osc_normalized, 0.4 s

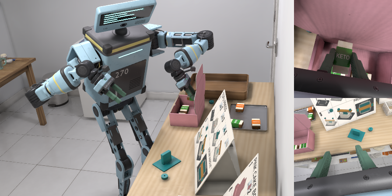R 473 -309 291, 60 42 -68, 57 -82 0, 58. L 461 172 109, 44 29 -85, 54 -84 0, 36. Base. Camera 1718 -1079 974, -73 53 -43, 63 77 -11

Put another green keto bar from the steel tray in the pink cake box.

[0.000, 0.000, 0.000, 0.000, 0.000, 0.000, -0.05, 0.012, 0.007, -0.379, 0.000, 0.000, 0.000, 0.37, 0.000, 0.000, 0.000]
